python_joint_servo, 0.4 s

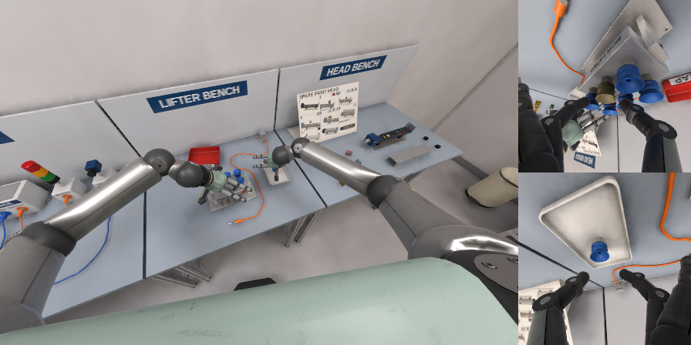R joints 47 31 -60 82 -46 -55 18, 688 -177 86, 56 -6 -82, 14 99 2, 44, tips 0 -32 145, 23 102 129, 0 30 147, -23 103 129. L joints 48 38 -59 110 -64 -36 1, 546 55 161, 39 -39 -84, 70 71 -1, 44, tips 0 32 145, 23 -102 129, 0 -30 146, -23 -103 129. Torso joints 886. Base. Camera 130 -11 755, 60 -9 -79, -15 -99 0
right.servo_j([0.827, 0.541, -1.055, 1.435, -0.809, -0.960, 0.321])
right.gripper.move(0.044)
right.move_thumb(0.000, -0.032, 0.145)
right.move_index(0.023, 0.102, 0.129)
right.move_middle(0.000, 0.030, 0.147)
right.move_ring(-0.023, 0.103, 0.129)
left.servo_j([0.835, 0.668, -1.035, 1.922, -1.118, -0.621, 0.009])
left.gripper.move(0.044)
left.move_thumb(0.000, 0.032, 0.145)
left.move_index(0.023, -0.102, 0.129)
left.move_middle(0.000, -0.030, 0.146)
left.move_ring(-0.023, -0.103, 0.129)
torso.move(0.886)
base.move(0.000, 0.000, 0.000)

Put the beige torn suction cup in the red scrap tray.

right.move_thumb(0.000, -0.033, 0.145)
right.move_middle(0.000, 0.029, 0.147)
right.move_ring(-0.023, 0.102, 0.129)
left.servo_j([0.798, 0.669, -1.051, 1.895, -1.047, -0.632, -0.061])
left.move_index(0.023, -0.103, 0.129)
